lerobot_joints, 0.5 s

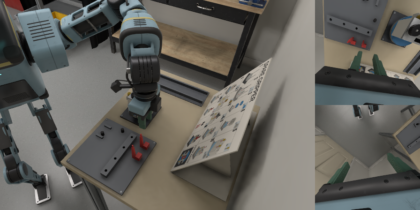R joints 159 18 -85 86 -54 107 -105, 428 -54 1186, 0 0 -100, 0 100 0, 110. L joints -2 123 29 94 -63 81 -123, 496 447 990, -1 0 -100, -61 80 0, 32. Torso joints 354. Base. Camera 904 254 1554, -59 34 -74, 47 88 3
{"right_j1.pos": 158.6, "right_j2.pos": 18.0, "right_j3.pos": -85.4, "right_j4.pos": 85.7, "right_j5.pos": -54.0, "right_j6.pos": 107.1, "right_j7.pos": -105.2, "right_grip.pos": 100, "left_j1.pos": -2.1, "left_j2.pos": 123.1, "left_j3.pos": 29.4, "left_j4.pos": 94.2, "left_j5.pos": -62.9, "left_j6.pos": 81.0, "left_j7.pos": -123.3, "left_grip.pos": 29, "t1.pos": 354.2, "forward.pos": 0.0, "left.pos": 0.0, "turn_left.pos": 0.0}

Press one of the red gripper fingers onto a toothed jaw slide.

{"right_j1.pos": 158.5, "right_j2.pos": 18.0, "right_j3.pos": -85.4, "right_j4.pos": 85.7, "right_j5.pos": -54.0, "right_j6.pos": 107.1, "right_j7.pos": -105.2, "right_grip.pos": 100, "left_j1.pos": -8.8, "left_j2.pos": 124.8, "left_j3.pos": 30.5, "left_j4.pos": 91.4, "left_j5.pos": -63.3, "left_j6.pos": 76.0, "left_j7.pos": -128.5, "left_grip.pos": 29, "t1.pos": 354.3, "forward.pos": 0.0, "left.pos": 0.0, "turn_left.pos": 0.0}
